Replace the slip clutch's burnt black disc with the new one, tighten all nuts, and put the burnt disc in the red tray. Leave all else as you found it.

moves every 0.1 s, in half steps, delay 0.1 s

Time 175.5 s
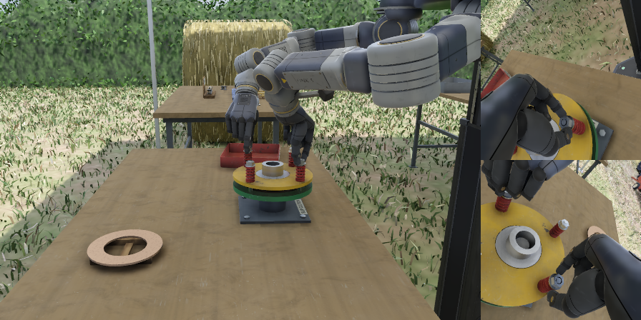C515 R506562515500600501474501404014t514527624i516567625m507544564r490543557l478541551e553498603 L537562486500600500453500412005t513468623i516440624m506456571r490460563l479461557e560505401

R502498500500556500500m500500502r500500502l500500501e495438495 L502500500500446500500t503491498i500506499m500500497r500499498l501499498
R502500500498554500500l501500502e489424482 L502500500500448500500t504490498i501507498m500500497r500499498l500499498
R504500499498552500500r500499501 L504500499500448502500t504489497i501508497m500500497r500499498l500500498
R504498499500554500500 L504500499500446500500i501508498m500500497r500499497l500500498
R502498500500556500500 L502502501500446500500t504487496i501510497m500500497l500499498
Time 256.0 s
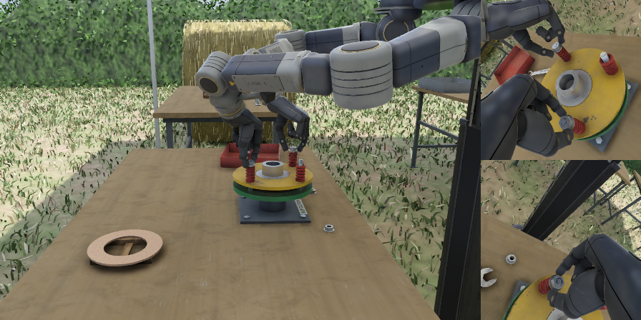C515 R536562516500600500597500475012t515528624i515565625m506543569r490541561l479540555e541499583 L507563485500600500461500408009t514471624i515438626m507456574r490460566l479461559e550507416

R502498501498598500500e549508583 L501498498500402502500t502491498i501506498r500500497e549494432
R502498500500588500500i499501500m500500502r500500502l500500502 L502500500500412500500i501506498m500500497r500500497l500500498
R502498500500580500500t500499500m500499503e543492559 L504500501500418500500r500499498l500499498
R502500501500574500500i500501500m500499503r500499503 L504500501500424500500i501507498m500500498r500499498e515476478
R502498501500570500500i500501500m500500502r500500502l500500502 L504500501500430500500m500500498r500499498
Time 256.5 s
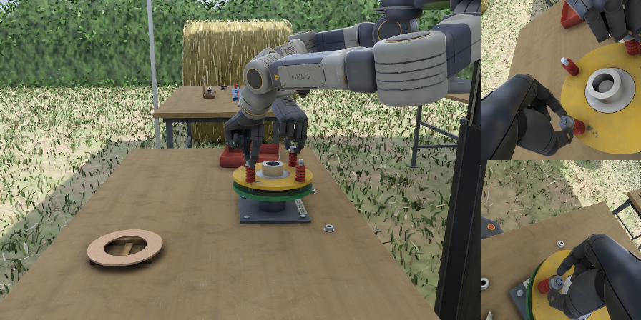C515 R536562515500600500544500410012t514527624i515566625m507543571r490541563l479540557e554500604 L507562485500600499545499411006t514469624i516439625m507456570r490459562l478460556e561504399

R502498500498566500500m500501502r500500502 L504500501500434500500
R502500500499562502500t501499501e520456524 L504502501500436500500t503492498i501508498m500500498r500500498l501500499
R502500501500562502500m500501502r500500501l500499501e506428507 L504502501500438500500
R502498501500560500500 L502500501500440500500
R502498500500558498500e502470501 L502500501500442500500
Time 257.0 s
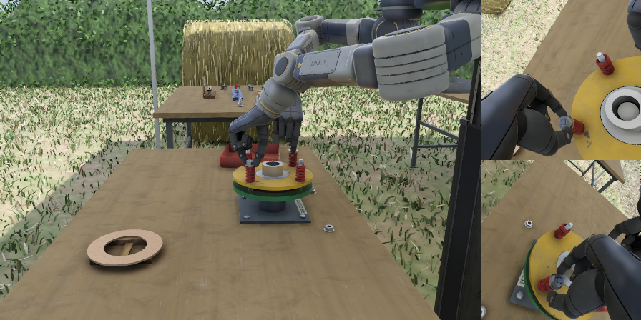C515 R536562516500600501484501401015t515526625i515568625m507543574r490540566l478540559e561489612 L507562485500600500588500452006t514468624i516439625m507456568r490459560l479460555e561502399

R504500499500556498500e506524507 L502500501500442500500t503490498i501509497m500500499r500499499l500500499
R504500499498554500500 L503500503498444500500t504489497i502510497
R500498500499558502500e516604508 L503500503498442499500t504488497i502511497m500500498r500499499
R500498500500572502500 L502502501500430498500t504487496i502512496r500500499l500499499
R498498500500586500500 L503502503500414498500t504485496i501513496r500500498e458524580
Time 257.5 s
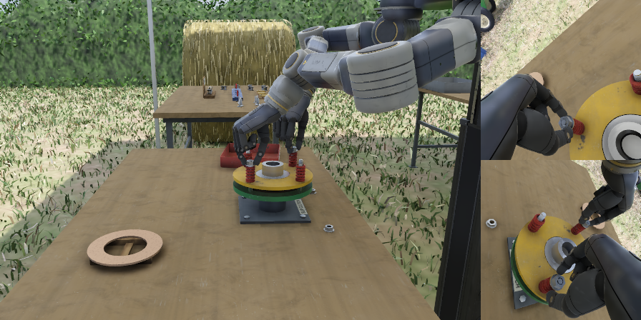C515 R536562515501600500435500424015t515526625i515568625m507544574r490540566l478539559e563497613 L507562485500600501600500506005t514468624i516440625m507456566r490458559l479460554e555508408

R498498499500596502500 L503502503498404499500t505484495i502514495m500500499r500499498l500499498
R500500500502602501500 L503502503498398499500t505483495i503515495m500500498e463526602
R500500500502574501500 L502502501498426499500
R500500500502532501500 L503502503498468499500
R502500501
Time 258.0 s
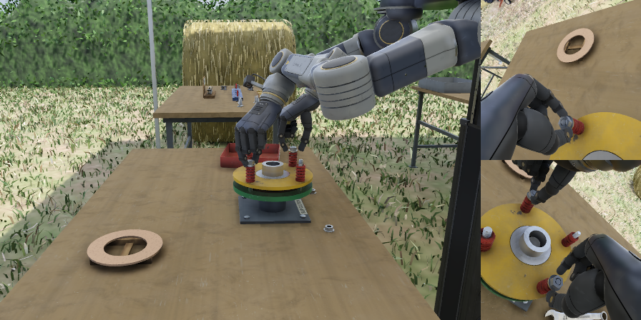C515 R536562515500600500400500491015t515526625i515568625m507544574r490540566l478539559e555519597 L507562485499600500568500573005t514467624i517440625m507456564r490457557l478458552e546514429

hold
Rt500503500i500498500 Lt505485495m500499499r499500499l500500499
R502500501500504500500t500506500i500495500 Lt502493498i500507498r500500499
R502500501500510500500i500495500 Lt500501500i500499500m500501500r500500501l500500501
R500500502500504500500t500505500i501495500 L502502501500506498500t500502500i500498500m500501501r500500501l500500501
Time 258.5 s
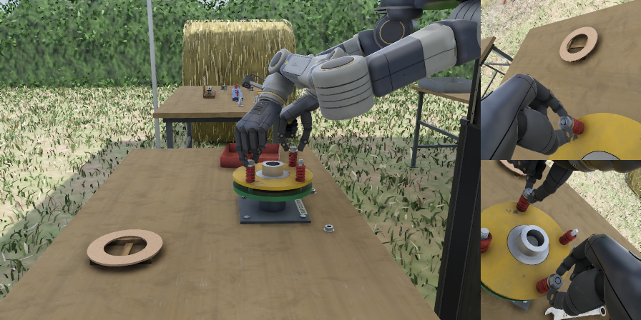C515 R536562516500600500400500495010t515530625i515565626m507544574r490540566l478539559e554520595 L507562485499600500567501574006t514468624i516439626m507455563r490457556l478458551e546514430

R500500500500492500500t500505500i500500499 L502502501500514498500t501503500i501498500
R502500500500458498500t500504499i501495499e520468549 L502502501500542498500t501504500i500497500
R502502500500418498500t501508497i501492498m500500498r500500498l501500499 L502500500500578500500t501504500i500496500m500500504r500500502l500500501
R502502501500402500500m500500497r500500497l501500498e548426589 L504498499500594500500i499496499m500500506r500500503l501503503e535476409
R504502501500404500500t499508497m500500497r500500497l500500497 L506498499500594500500i499498499m499500506r500502506l501501503
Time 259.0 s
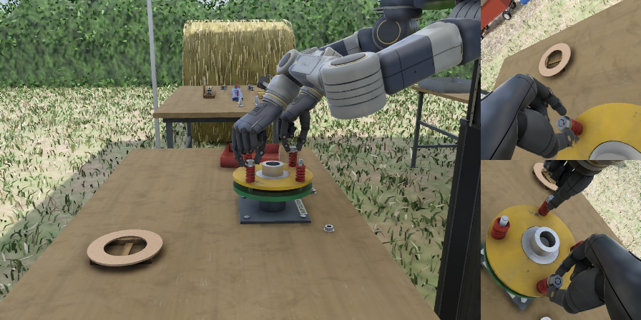C515 R536562516501600500410501456006t516533624i515562625m507544573r490540565l479539559e559514604 L507562485500600500592500540013t514473624i517434626m507456566r490457558l478459553e548512422

R504502501500412500500t499507498i501492498m500500497 L501498498500586500500i499499500m499500506r500501504e541476424
R504502501500426498500t499506499r500501498e499402515 L501500498502572500500m500500502l500500502
R502502501500436498500 L501500498502562500500m500500502r500500502
R502502501498440500500 L502498500500558500500i499501500m500500502l500500502
R503502503498440500500 L502498500500560500500r500500502e516460471
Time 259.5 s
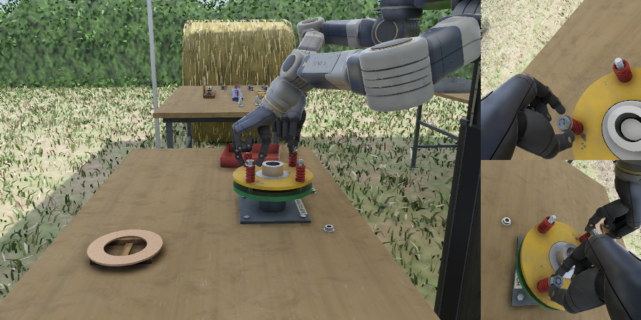C515 R536562516500600501463501407005t515533624i515562625m507544570r490541562l478539556e562490613 L507562485500600500595500469014t514474624i516432625m506456572r490459564l478460556e558506403

R503502503500436498500e489524490 L502498500500562500500r500501501l501500502
R502502501500434498500 L500498500500562500500r500501501
R504502501500432500500e478540477 L500500500500564500500
R504502501500432500500 L500500498500566500500l500501501
R504502501502432500500 L502498500500566500500
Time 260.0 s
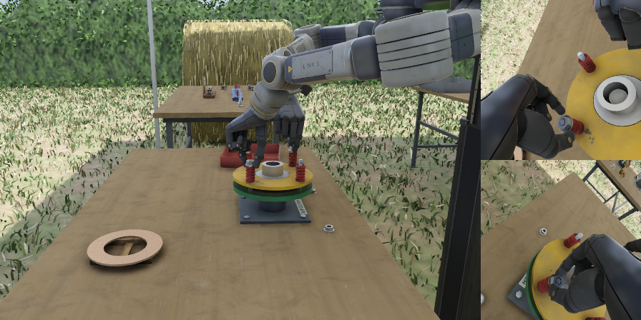C515 R536562516499600500523500403005t515534624i515563625m507544569r490541562l478539556e559495610 L507563485500600499561499421014t514474624i515432625m506456574r490460566l479460559e561498398

R504502501502428500500e459518450 L503496503502570500500
R502502501501418498500 L503498503502580500500e484570537
R502502501501408498500 L504500501500590502500
R504502501502400500500e448498414 L504502499500598500500
R504502501500394500500e450486403 L502498501500604500500
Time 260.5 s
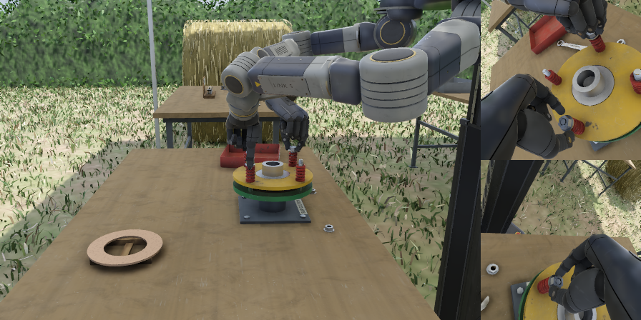C515 R536562515500600500584500446005t515533624i515562625m507544569r490541562l478539556e548500595 L507563485500600500491500400014t514474624i515432625m506456574r490460566l478461559e558510404

R502502501502392500500 L503498503500606502500
R503502503502396501500e468486411 L502498501499602502500e446470598
R503502503502432500500 L504498499498566500500
R502502501502476500500t502507498i501494498l501501499 L502496500500524500500
hold
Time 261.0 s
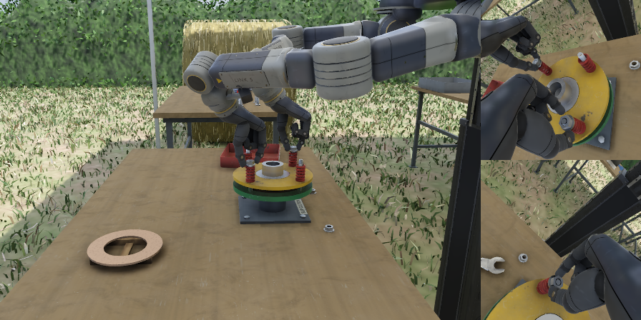C515 R536562515501600499597499523005t515533625i515561625m507544569r490541562l478539556e538496574 L507562485500600501422501437014t514474624i515432625m506456574r490460566l478461559e545505426

hold
R503502503t501506498i501495499 L504500501498512500500t500498500i500503500
Rt500502500i500498500 L504500501498524500500t500496500i500505500
R503502503500506500500t500499500i500501500 L502500501500512500500i500505500
R503502503500518500500t500498500i500502500 L502500501500488500500t500496500i500505500
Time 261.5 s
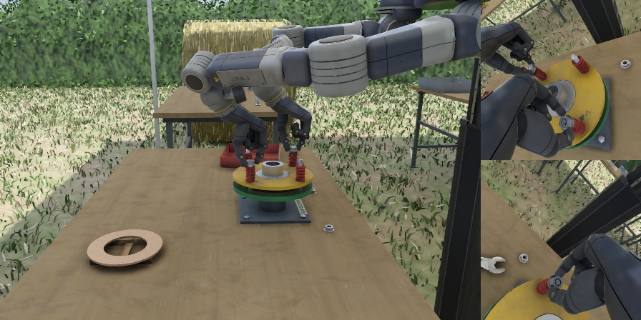C515 R536562515500600500597500523006t515532625i515562625m507544569r490541561l479540555e538496574 L507562485500600500416500446010t515471624i515436625m506456574r490460566l478461559e543505429

R502502501500554502500t501497500i500504500e512508540 L504500499498450500500i500505500e519506452
R502502500500590502500t501497500i500505500 L504500499498418500500t501497499i501504499
R502500501500604500500t501497500e535514586 L504500499500404502500t502494498i501507497m500500498r500500498l501499498e548518410
R502498501500606500500i500501500 L502498500502402501500m500500497r500500497
R502498501500606500500t500498500m500500502r500500502l500500502e552504588 L502500500502402500500t502492498i501508498m500500497l500500498e554508425
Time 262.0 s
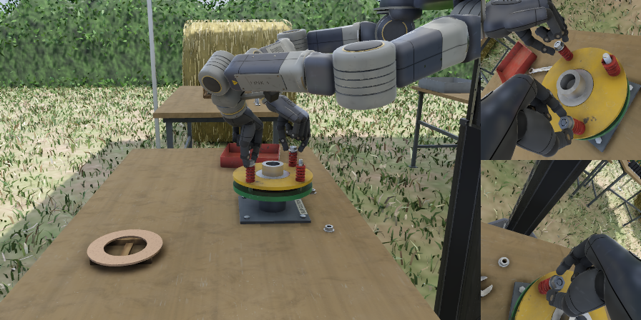C515 R536562516500600500590500456013t516527625i516567625m507544569r490541561l479540555e543499588 L507562485500600499464499407007t514470624i516439625m506456573r490460565l479461558e550507414

R502500500498604500500t499499500l500499502 L502500500500402500500t502492499i501506499m500500497r500499498l500500498
R502500501498594500500m500499503l500499503e551490566 L504500499500412500500r500499498
R502498501498582500500i499500500m499500502r500500502 L504500499502422501500
R500498500500576500500m499500502l500500502e535470541 L504500499502430500500
R502500500500568500500e520450524 L504500501500438500500e504478491
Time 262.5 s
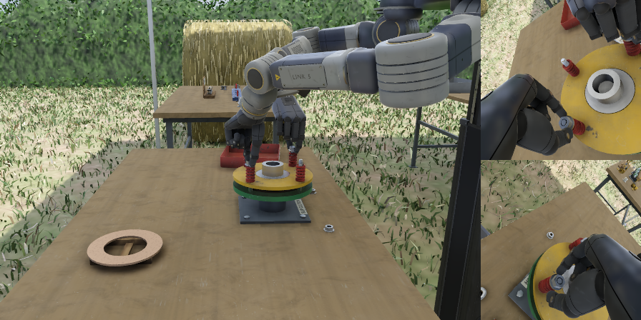C515 R536562516500600500522500402014t515526625i515567625m506543573r490541564l479539558e558497608 L507562485500600500544500410006t513469624i516439625m506456569r490459562l479460556e562505399

R502500500500562500500m500500501r500499501e509430510 L504502501500442500500
R502498500500558502500 L504502501500444500500t504493498i501507498m500500499
R504498499500556500500e499448494 L504502501500448500500
R504500499498554499500i500499500e502498501 L504502501500450500500
R504500499498552500500e510556516 L505500503498452500500
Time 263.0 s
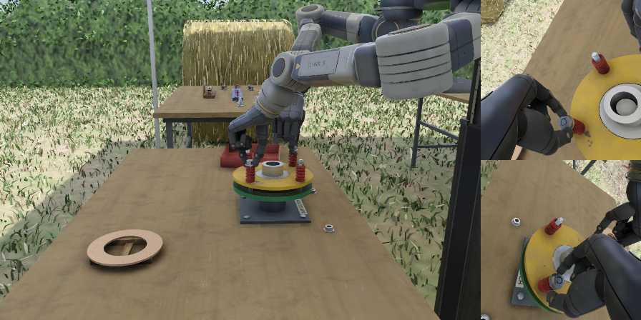C515 R536562516500600501465501406015t515526625i515568625m506543573r490540566l479539559e560481610 L507562485500600501583500445006t514468624i516439625m506456569r490459562l479460556e562502398

R502498500500552500500e514600515 L503500503498452500500
R500498502500564500500e508608500 L505502503500442500500
R499498502500580502500 L505502503500426498500
R498498500500592502500 L503502503500416498500
R500500498500600502500e449580416 L503502503500408500500e452526584
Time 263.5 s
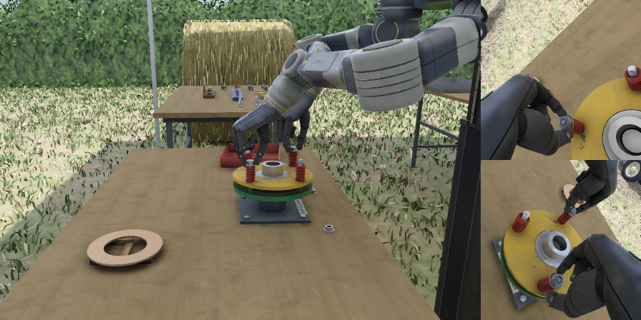C515 R536562516501600500417500445015t515526625i515568626m506543573r490540566l479539559e562503611 L507562485500600501600500500006t514468624i516439625m506456569r490459562l479460556e556507406

R500500500500588502500 L503502503498402500500
R500498500502548501500 L503502503498402499500e462524596
R502500501 L505500503498418499500
L505500503498454500500
L505502503
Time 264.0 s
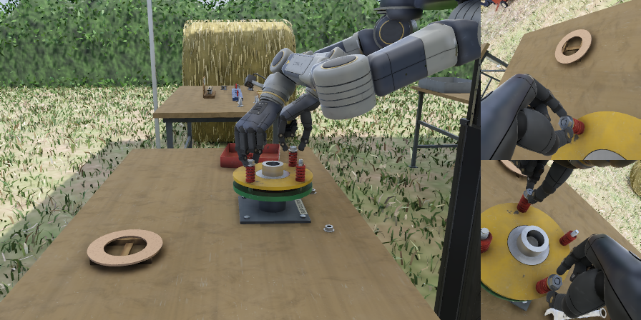C515 R536562516500600500400500492015t515526625i515567626m506543573r490540566l479539559e553517596 L507562485500600500569500572006t515468624i516439625m506456569r490459562l479460556e546514428

R503500497500500500500 Lt503493498i501508498m500500499r500500499l500499499
hold
hold
R502500500500504500500t500506500i500494500r500500501 Lt501496499i500505499
R502498500500506500500 Lt500499500i500501500
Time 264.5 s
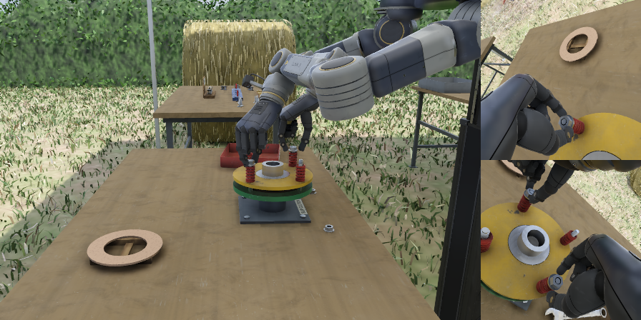C515 R536562516500600500400500492014t515526625i515567626m506543573r490540566l479539559e553517596 L507562485499600500567501574005t515468624i516439626m506456568r490459561l478459555e546514430

R502498500500500500500t500506500i500494500 L502502501500508498500t500501500i500499500
R502500500500484500500t500505500i500499500m500500501 L502502501500520498500t500503500i500498500
R502500500500446500500t500503499i501494499e527458559 L502502501502554500500t500504500i500497500e513484452
R502500500502412500500t501508497i502490497m500500499r500500498l500500499 L502500501502588500500t500504500i500497500
R502500501502402500500m500500497r500500497l500500498 L504498499500598500500t500502500i500498499e537474409
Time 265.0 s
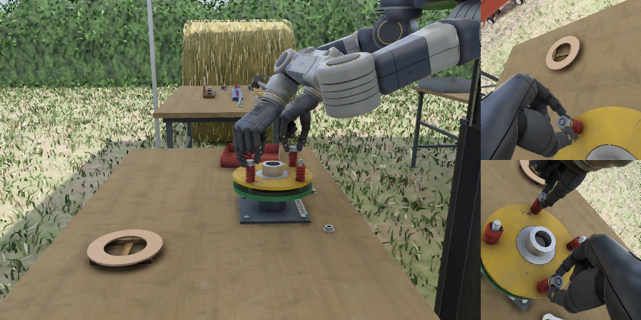C515 R536562516500600500406500467007t515531625i515563626m506543574r490540566l479539559e555513601 L507562485500600500586500551011t515471624i515435626m506456568r490459561l478459555e547513425

R504502501500406498500t500508498i502489497l500500497 L504498499500594502500
R504502501498418499500m500500497r500500497e516406531 L502498500500582502500i500499500m500500501r500500501l500501501e541478430
R504502501498432499500 L501498498500568500500m500500502r500500502l500500502
R502502501500440500500m500500498r499501498l501501499e490422492 L501498498500558500500t500501500m500500502r500501503l500500502
R502502501500444500500 L502498500500556500500m500500502r500501503l500500502e521468466
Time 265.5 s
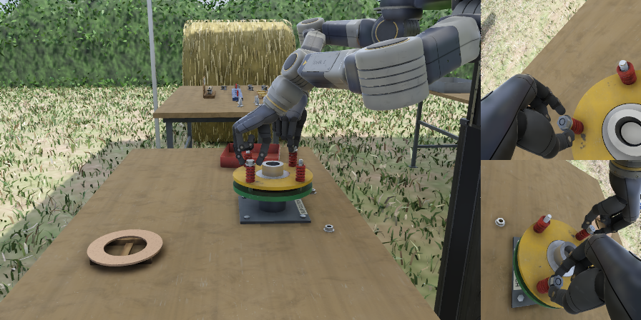C515 R536562515500600501456501410005t515533624i516562626m506543570r490540562l478539556e562490613 L507562485500600500597500476013t515473624i515432626m506456569r490459562l478460556e557506404

R502502501500444500500e492502494 L502500501502558500500m500500502r500500502e514458474
R503502503500440498500 L500498502502560500500m500500502r500500502l500500501
R502502501500438498500e490556492 L500498500500562500500m500500502l500500501
R502502501500436498500 L500498500500562500500m500500502
R504502501500434500500e475538473 L500500500500562500500m500500502l501501501
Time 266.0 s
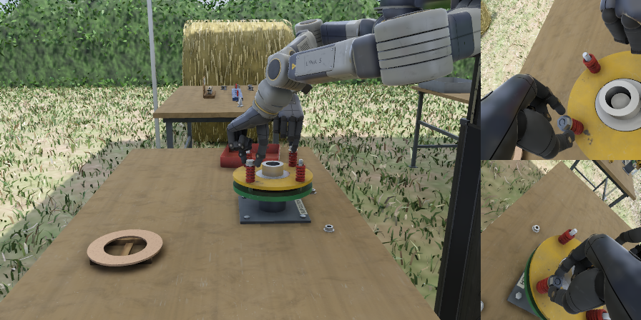C515 R536561515500600500510500400005t515533624i516562626m506543569r490541561l479540556e560491611 L507562485500600499569499427014t515473624i515432626m507456572r490460566l478460558e561497398

R504502501500434500500 L502500500500564502500l501501501
R502502501502432500500 L502498501500568502500m500500501
R502502501502422500500e454510439 L502496501500580500500e484570537
R502502501502412500500 L504498501500590500500
R502502501502402500500e446496412 L504502501500598500500
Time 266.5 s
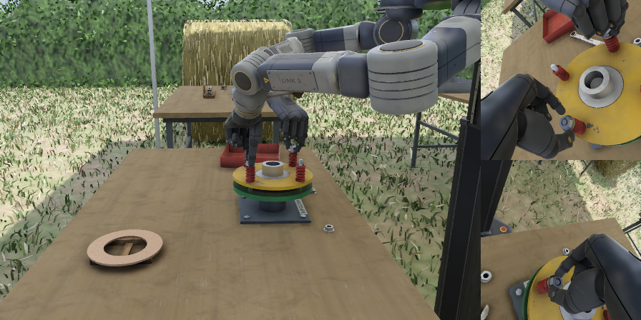C515 R536561515500600499570500429005t515532624i516561626m506543569r490541561l479540556e551498600 L507562485500600500508500400014t515473624i515432626m507456574r490460566l479461559e560507402

R502502501502396500500 L502500501500606500500
R502502501502392500500t501508498i501492498e458490403 L502498501500608500500e437480598
R502502501502392500500 L502498501498606500500e441462605
R502502501502424501500 L502498501498576500500
R502502501502468501500 L502498501500532500500
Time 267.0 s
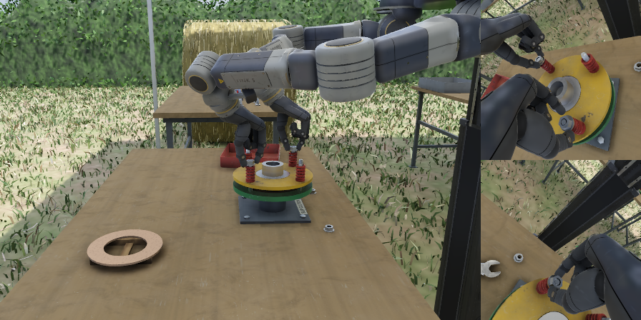C515 R536561515501600500599500517005t516532625i516561626m506543569r490541561l479540556e539496577 L507562485500600500422500437014t515473624i515432626m507456574r490460566l479461559e545506424

hold
R500502502
hold
hold
Rt500506499i500495499 L502498500499506502500t500496501i500506500
Rt500501500i500499500 L501498498499508502500
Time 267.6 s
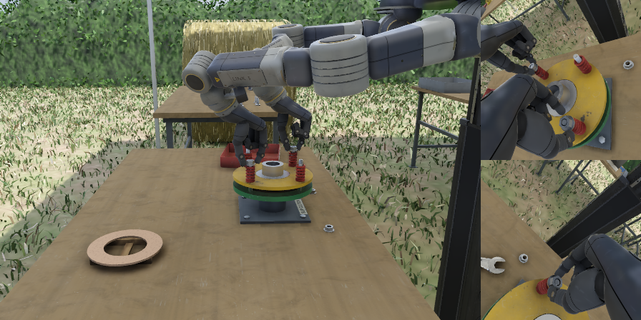C515 R536561515500600500597500524005t516532625i516561626m506543569r490541561l479540556e538496573 L507562485500600500418501442014t515473624i515432626m507456574r490460566l479461559e544505428

R502502501500506500500t500499500i500501500 L502500500500500500500t500496500i500506499
R502502501500520500500t500498500i500502500 L502500500500484500500t500494500i500503500
R500502502500554502500t500497500i500503500e512508542 L502500500500450500500t500496499i500505499e519508452
R502502501500588502500t501495500i500506500m500500501r500500501e523508570 L502500500500418500500t501492498i501509498m500500499r500500499l500500499
R502500501500604500500t500496499i500505499m500500502r500500502l500500502 L504500499500406500500m500500497r500500497l500500498
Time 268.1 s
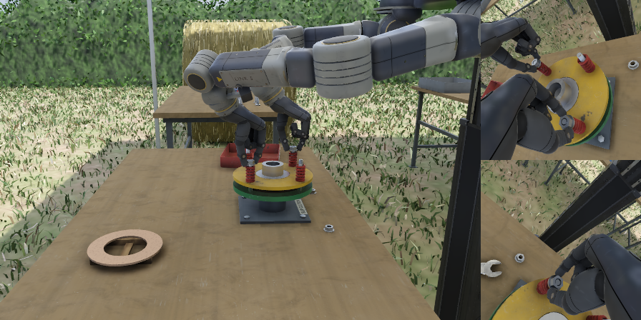C515 R536562515500600500600500504009t515529625i515564626m506543569r490541561l479540556e539497578 L507562485500600500428500431007t514469625i515437626m507456574r490460566l479461559e545505424

R502498501498606500500m500500502e545512592 L504500499500402500500l500500497e556518416
R502498500498606500500t499500500i499500500m500500502r500500502 L502502500500402500500m500500497
R502498500500604500500m500500502r500500502l500500501e555496581 L502502500500404500500t503493498r500499498l500499498e548492437
R502498500500594500500m500500502r500500502 L504500499502412501500
R502500501500582500500m500500502l500499501e541474552 L504500499502422501500
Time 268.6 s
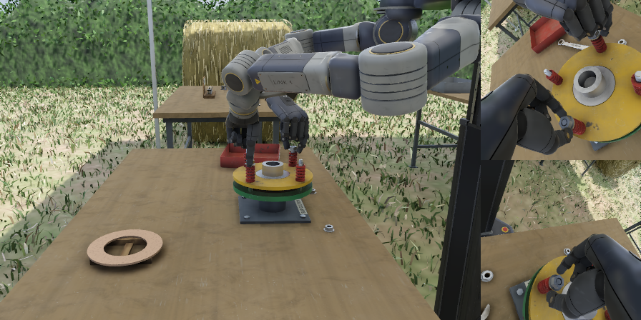C515 R536562516500600500557500418015t515526624i515568626m506543572r490541564l478540558e552498602 L507562485500600499510499401006t514468624i515439626m507456570r490460562l479461556e559507403

R502500500498574500500r500499501 L504502499500430500500
R502498500498566500500e522452523 L504500499500440500500e504478491
R502498500500560500500l501500501e508426508 L504502501500446500500
R502500500500558502500 L504502501500446500500
R503500497500554502500e494436483 L504502501498448500500
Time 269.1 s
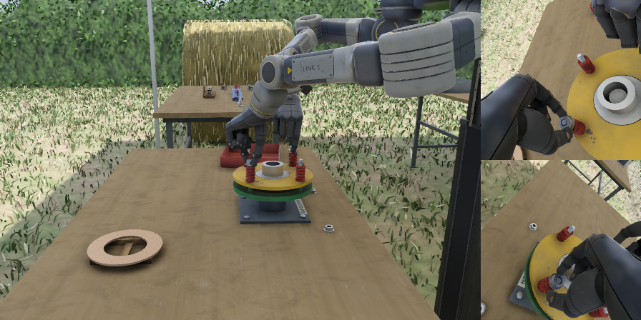C515 R536562516500600501492501400014t515526625i515568626m507543574r490540566l478539559e560485611 L507562485500600501567500426005t514468624i515439626m507456570r491459562l479460555e562501397

R504498499500550500500e499484496 L504502501498452500500
R504498499498550499500e508542515 L504500501500456500500
R502498500498550500500e512584522 L502500501500456500500
R500500500500554500500e509604512 L502502501498450499500
R500500500500570500500 L504502501498436499500
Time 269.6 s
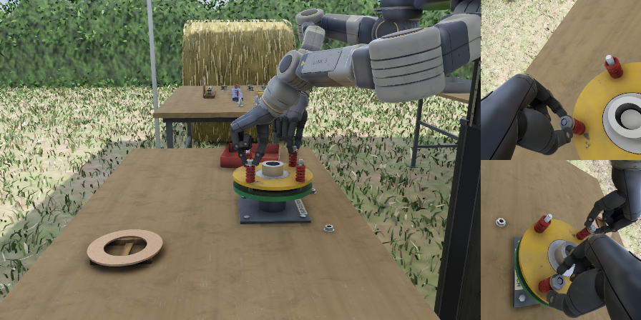C515 R536562515501600500446500416014t515526625i515568626m507543574r490540566l479539560e561487612 L507562485500600501593501463005t514468624i515439626m507456570r491459562l479460555e560503400

R500498500500586502500 L504502501500420500500
R498496499500598502500 L502502501500410500500e453526579
R500498498500600502500 L502502501498406499500
R502500500502566501500 L503502503498402499500t504494499m500500499e459526594
R502500501502524501500 L505500503498406500500
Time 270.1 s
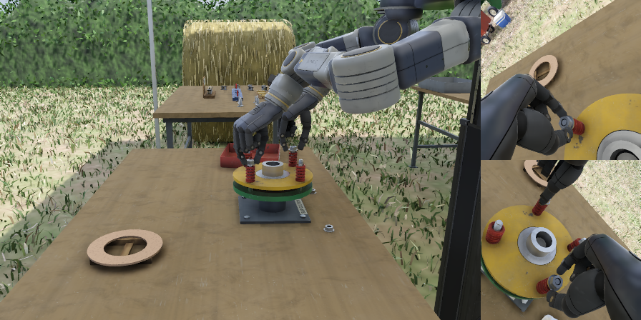C515 R536562515500600499402500481014t515526625i515568626m507543574r490540566l479539560e554512599 L507562484500600501593500536005t514468624i515439626m507456570r491459562l479460555e550510417

R502500501 L505500503498440500500
L505502503498478499500
hold
hold
R500500500500510500500t500504500i500495500 Lt502495498i501506498
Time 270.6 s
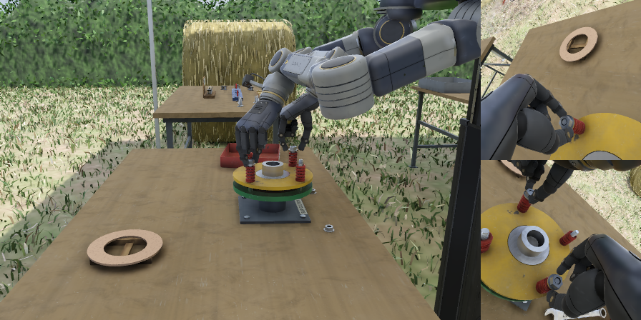C515 R536562516500600500400500492014t515526625i515568626m507543574r490540566l479539560e552514596 L507562484500600500567500574005t515468624i515439626m507456569r491459562l479460555e546514429

R500500500500516500500t500506500i501493500e489504482 Lt500498499i500502499
R502500500500506500500i501493500 L503502503500506500500t500501500i500499500
R502500500500486500500t500505500i500497500 L503500503500520500500t500502500i500498500e502490483
R502500501500446500500t501506498i501492498 L500500502500554500500t500504500i500497500
R502500501502410500500t501508497i501491497m500501498r500501498l500500498e551438591 L502502500500588498500t500505500i500497500e526476420
